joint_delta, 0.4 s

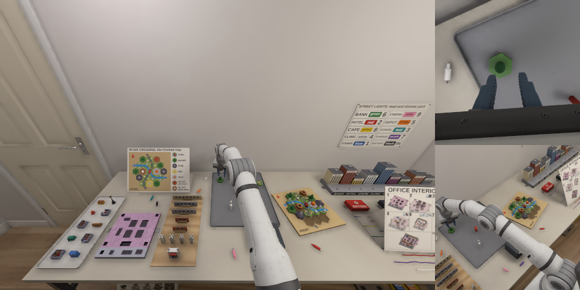R joints -10 65 48 -3 61 27, 803 122 79, 9 -3 -100, -28 -96 0, 32. Torso joints 493. Base. Camera 15 151 770, 87 0 -50, 0 -100 0

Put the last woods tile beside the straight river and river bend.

R492524460501514506500 B500500500
